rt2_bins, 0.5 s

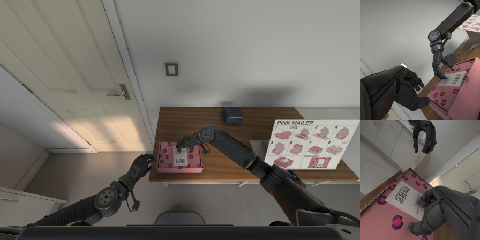R 439 -29 951, 0 3 -100, 9 100 3, 45, tips 13 10 104, 18 68 105, 3 68 105, -11 69 102, -23 71 91. L 341 130 1020, 54 -31 -79, -68 39 -62, 23, tips 13 -21 105, 18 -57 106, 3 -57 105, -10 -57 102, -23 -58 92. Base. Head 0 49. Camera 130 1 1569, 66 0 -75, 0 -100 0

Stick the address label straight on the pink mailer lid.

0 110 149 124 128 128 128 112 128 128 128 128 128 128 128 128 128 128 128 128 128 128 128 128 128 128 128 128 128 182 128 128 128 128 128 128 128 128 128 128 128 128 128 128 128 128 128 128 128 128
